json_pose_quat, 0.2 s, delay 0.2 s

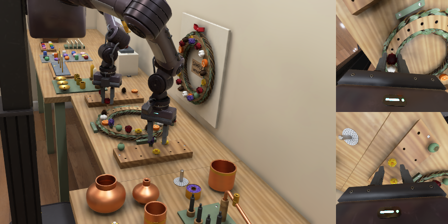R 334 -294 87, 0 0 -100, -73 69 0, 42. L 248 89 84, 0 1 -100, 88 -48 -1, 26. Base. Camera -73 -1307 664, 37 84 -40, 93 -37 7
{"right": {"position": [0.334, -0.294, 0.087], "rotation": [0.002, -0.396, 0.918, -0.001], "gripper": 0.042}, "left": {"position": [0.248, 0.089, 0.084], "rotation": [0.004, -0.859, -0.512, -0.001], "gripper": 0.026}, "base": [0.000, 0.000, 0.000]}

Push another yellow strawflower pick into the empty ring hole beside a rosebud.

{"right": {"position": [0.335, -0.293, 0.087]}, "left": {"position": [0.248, 0.090, 0.074], "rotation": [0.000, -0.854, -0.521, 0.002], "gripper": 0.000}}
